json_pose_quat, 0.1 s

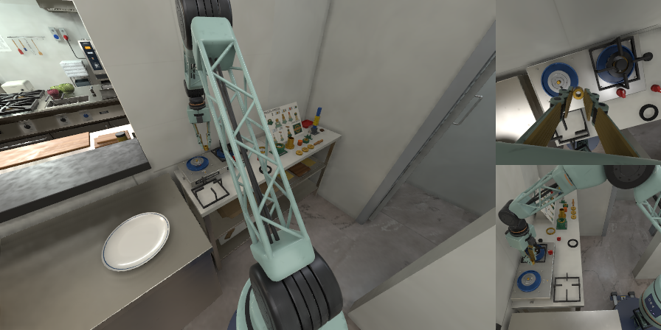R 815 -410 202, -1 -1 -100, -62 -78 1, 28. Base. Camera 33 143 758, 48 -62 -62, -79 -62 0
{"arm": {"position": [0.815, -0.410, 0.202], "rotation": [0.006, 0.944, -0.331, -0.002], "gripper": 0.028}, "base": [0.000, 0.000, 0.000]}

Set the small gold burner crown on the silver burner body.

{"arm": {"position": [0.849, -0.370, 0.186], "rotation": [-0.002, 0.951, -0.310, 0.003], "gripper": 0.020}}
